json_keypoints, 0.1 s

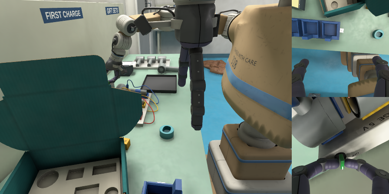R 625 -279 80, 44 -9 -89, 61 76 23, 7, tips 0 -10 126, 0 14 130. L 320 241 272, 0 0 -100, 0 -100 0, 126, tips 0 75 146, 0 -74 147. Base. Camera 378 517 419, 6 -88 -47, -100 -4 -5
{"right": {"points": [571.9, -269.1, 187.5, 616.9, -289.7, 77.3, 633.6, -269.0, 83.6], "thumb": [0.0, -9.8, 126.0], "index": [0.0, 14.2, 130.0]}, "left": {"points": [320.1, 240.5, 392.4, 319.7, 167.6, 272.3, 319.7, 313.7, 272.5], "thumb": [0.0, 74.6, 146.0], "index": [0.0, -74.0, 146.6]}, "base": [0.0, 0.0, 0.000]}

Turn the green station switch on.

{"right": {"points": [569.8, -269.2, 202.8, 604.6, -303.4, 88.7, 641.9, -254.6, 102.9], "thumb": [0.0, -31.8, 130.0], "index": [0.0, 38.2, 134.0]}, "left": {"points": [319.6, 240.5, 392.6, 319.4, 167.6, 272.5, 319.5, 313.7, 272.7]}}
